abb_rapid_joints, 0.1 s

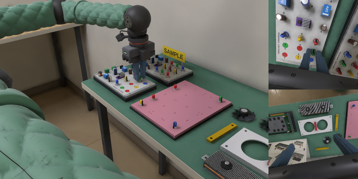R joints 62 87 -36 111 -82 115 -154, 560 -624 246, 0 0 -100, 0 100 0, 110. L joints 85 21 -85 113 87 -95 -4, 617 -102 27, 0 0 -100, 99 -10 0, 16. Torso joints 484. Base. Camera 47 -723 459, 57 65 -50, 73 -68 -5
T_ROB_R: MoveAbsJ [62.4,86.7,-35.7,111.2,-81.5,115.2,-154.4], vmax, fine, tool0;
T_ROB_R: g_MoveTo 110.0;
T_ROB_L: MoveAbsJ [84.9,20.8,-84.6,112.8,86.7,-95.1,-4.1], vmax, fine, tool0;
T_ROB_L: g_MoveTo 16.4;
Set_torso [484.4];
Set_base [0.0,0.0,0.0];

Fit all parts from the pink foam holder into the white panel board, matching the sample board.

T_ROB_L: MoveAbsJ [85.0,20.8,-84.4,112.9,86.8,-95.1,-4.1], vmax, fine, tool0;
T_ROB_L: g_MoveTo 23.3;
